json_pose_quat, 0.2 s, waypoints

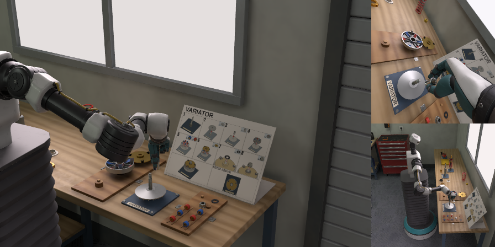R 383 -389 163, 0 -1 -100, 86 51 0, 15, tips 16 29 124, 23 59 125, 6 61 125, -10 41 57, -22 41 51. Base. Camera -1043 -1230 1028, 82 41 -40, 45 -89 0
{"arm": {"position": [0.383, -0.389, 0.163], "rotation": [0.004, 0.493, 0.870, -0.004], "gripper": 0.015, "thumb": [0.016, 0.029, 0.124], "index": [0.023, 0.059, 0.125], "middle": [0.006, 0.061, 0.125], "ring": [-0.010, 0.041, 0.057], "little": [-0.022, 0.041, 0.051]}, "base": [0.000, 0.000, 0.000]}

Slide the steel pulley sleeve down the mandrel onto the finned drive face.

{"arm": {"position": [0.374, -0.372, 0.155], "rotation": [0.001, 0.490, 0.872, 0.000], "gripper": 0.002, "thumb": [0.017, 0.044, 0.119], "index": [0.022, 0.052, 0.122], "middle": [0.006, 0.053, 0.122], "ring": [-0.010, 0.041, 0.056], "little": [-0.021, 0.040, 0.052]}, "base": [0.000, 0.000, 0.001]}
